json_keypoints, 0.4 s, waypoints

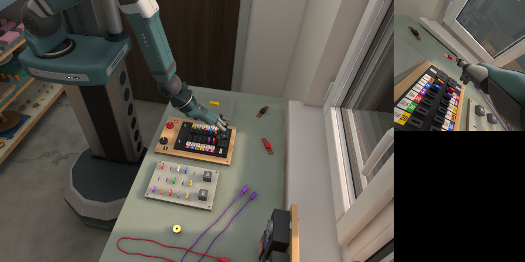R 124 547 777, 1 8 -100, 14 99 8, 0, tips 64 96 79, 23 81 105, 5 87 114. Base. Camera 806 651 1533, -67 -14 -73, -21 98 -1
{"arm": {"points": [122.0, 536.7, 897.1, 122.2, 536.7, 776.7, 125.0, 556.4, 778.3], "thumb": [64.3, 96.2, 79.3], "index": [23.2, 81.2, 105.3], "middle": [4.8, 86.9, 113.8]}, "base": [0.0, 0.0, 0.000]}

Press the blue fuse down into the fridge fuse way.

{"arm": {"points": [117.8, 533.2, 895.5, 118.5, 538.5, 775.2, 121.2, 558.1, 777.7], "thumb": [64.3, 96.0, 79.0], "index": [22.3, 66.3, 96.4], "middle": [4.8, 68.6, 102.5]}, "base": [0.1, 0.0, 0.000]}
